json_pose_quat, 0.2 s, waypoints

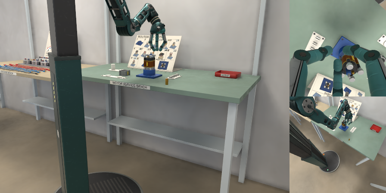R 477 181 1047, 0 0 -100, -56 83 0, 24, tips 0 -21 153, 18 10 152, -18 10 153. Base. Camera -300 -1184 1166, 43 86 -26, 89 -45 0
{"arm": {"position": [0.477, 0.181, 1.047], "rotation": [0.001, 0.290, -0.957, 0.002], "gripper": 0.024, "thumb": [0.000, -0.021, 0.153], "index": [0.018, 0.010, 0.152], "middle": [-0.018, 0.010, 0.153]}, "base": [0.000, 0.000, 0.000]}

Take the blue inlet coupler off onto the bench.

{"arm": {"position": [0.485, 0.243, 1.048], "rotation": [0.001, 0.278, -0.961, 0.002], "gripper": 0.025, "index": [0.018, 0.010, 0.153], "middle": [-0.018, 0.011, 0.153]}}
